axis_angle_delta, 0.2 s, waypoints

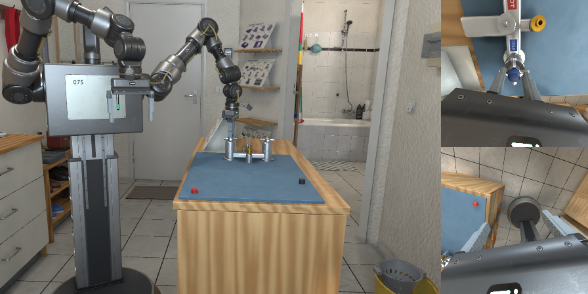R 452 61 1144, 0 0 -100, 0 -100 0, 110. L 72 621 997, 0 0 -100, 75 -67 0, 35. Base. Camera 1547 -173 1292, -87 44 -21, 44 90 3

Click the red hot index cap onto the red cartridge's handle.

right position: 0.0 0.0 0.0
left position: 0.0 0.0 0.4; rotation: 0.78 0.57 0.24 0.1
base: 0.0 0.0 0.0
